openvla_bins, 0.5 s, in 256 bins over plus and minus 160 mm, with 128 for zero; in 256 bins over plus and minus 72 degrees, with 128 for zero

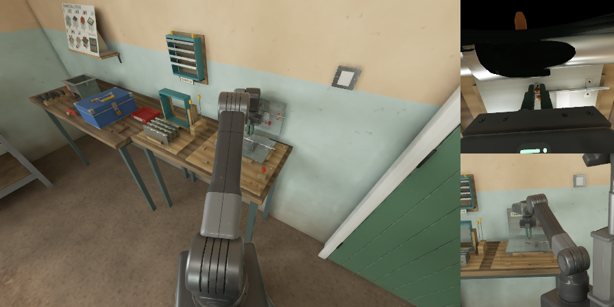R 115 -122 1077, 0 74 68, 85 36 -39, 10. Base. Camera 698, 0 -74 -68

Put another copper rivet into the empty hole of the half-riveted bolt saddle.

128 138 132 128 128 128 0 128 128 128
